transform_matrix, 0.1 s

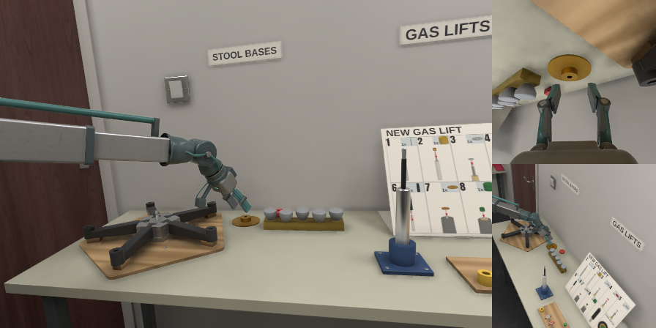R 356 -823 56, 24 -51 -82, 91 42 0, 48. Base. Camera -498 -563 343, 93 -32 -17, -33 -94 -7
matrix: -0.348 0.906 0.239 0.356 0.747 0.422 -0.514 -0.823 -0.567 0.000 -0.824 0.056; gripper: 0.048
base: 0.000 0.000 0.000

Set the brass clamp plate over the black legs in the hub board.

matrix: -0.354 0.903 0.243 0.352 0.744 0.429 -0.512 -0.836 -0.567 -0.001 -0.824 0.051
